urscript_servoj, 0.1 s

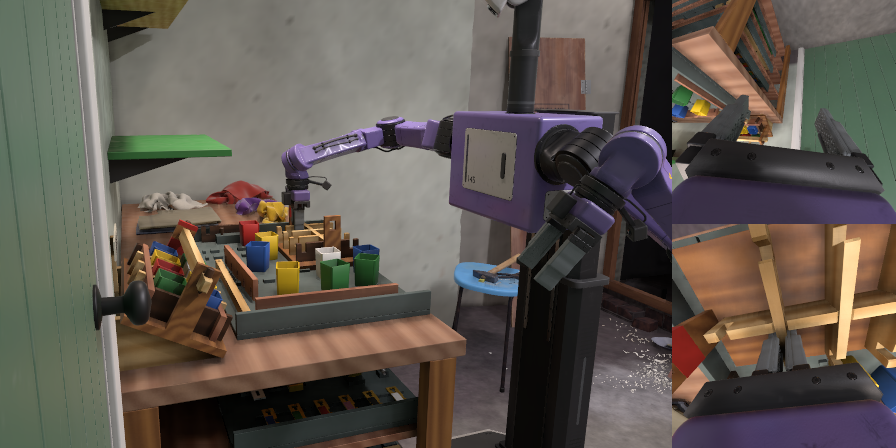R joints 104 86 64 99 -63 -93 42, 444 -487 65, 0 0 -100, 1 100 0, 11. L joints 145 138 67 134 -52 -120 20, 339 446 210, 52 -24 -82, 42 91 0, 94. Torso joints 730. Base. Camera 920 1124 470, -34 -91 -23, -94 35 1
servoj([1.8106, 1.4971, 1.1189, 1.7308, -1.1045, -1.6257, 0.7244]) # right
rq_move(225) # right
servoj([2.5334, 2.4057, 1.1707, 2.3447, -0.9114, -2.0879, 0.3543]) # left
rq_move(0) # left
set_torso([0.730])
set_base([0.000, 0.000, 0.0000])

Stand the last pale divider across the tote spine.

servoj([1.8091, 1.4946, 1.1175, 1.7234, -1.0952, -1.6233, 0.7251]) # right
rq_move(185) # right
servoj([2.5335, 2.4048, 1.1704, 2.3446, -0.9115, -2.0876, 0.3549]) # left
set_base([0.000, 0.000, 0.0003])
